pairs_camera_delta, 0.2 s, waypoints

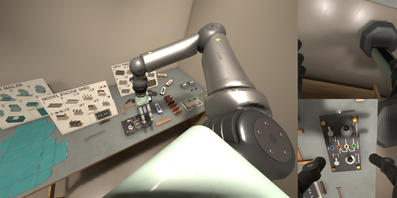R -42 67 641, 1 65 76, 40 70 -60, 66, tips 0 -43 145, 23 102 129, 0 41 147, -23 98 133. L -548 336 180, 0 66 75, 82 -43 37, 126, tips 0 76 145, 23 -74 147, 0 -74 147, -23 -74 147. Base. Head -34 49. Camera 741, 0 -66 -75

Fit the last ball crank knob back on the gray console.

done
